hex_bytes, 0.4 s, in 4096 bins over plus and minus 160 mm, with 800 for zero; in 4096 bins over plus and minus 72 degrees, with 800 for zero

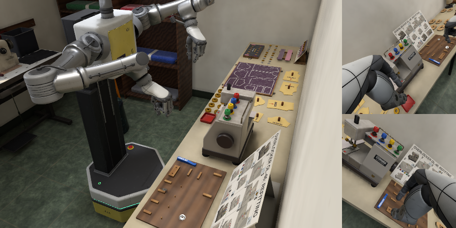R -60 649 987, 0 100 0, 90 0 -43, 11, tips 15 31 134, 17 70 136, 7 47 80, -11 43 71. L 81 539 1289, -18 98 -6, -65 -8 76, 8, tips 16 -33 134, 17 -68 135, 7 -47 80, -11 -43 71. Base. Camera 894, -2 55 83, 100 4 0

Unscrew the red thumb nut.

7FC7FF801800800800E4D8008008008008008008008008008008008006F57597B7867705869EA9800800800800800800800800800800800800800800800
